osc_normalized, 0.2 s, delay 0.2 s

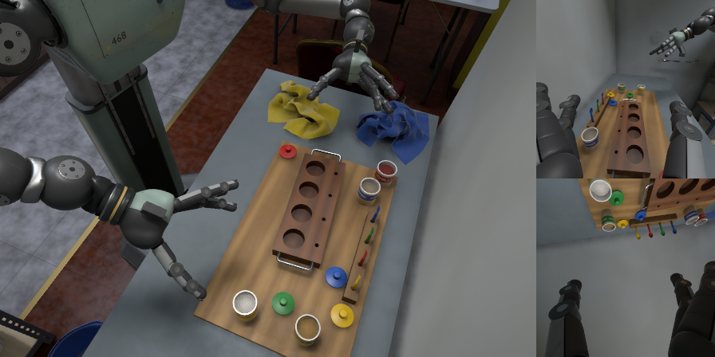R 536 -251 1107, 76 36 -54, -34 93 13, 126, tips 0 -76 145, 23 103 129, 0 74 147, -23 103 129. L 528 203 1077, 37 -93 -7, -93 -37 -5, 126, tips 0 76 145, 23 -102 129, 0 -74 147, -23 -102 129. Base. Camera 751 -401 1664, -33 46 -83, 81 59 1

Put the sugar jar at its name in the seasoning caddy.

[0.011, 0.024, -0.059, 0.405, 0.165, -0.278, -1.00, 0.000, 0.000, 0.000, 0.000, 0.000, 0.000, 0.000, 0.000, 0.000, 0.000, 0.000, 0.000, 0.000, 0.000, 0.000, 0.000, 0.000, 0.000, -1.00, 0.000, 0.000, 0.000, 0.000, 0.000, 0.000, 0.000, 0.000, 0.000, 0.000, 0.000, 0.000, 0.000, 0.000, 0.000]
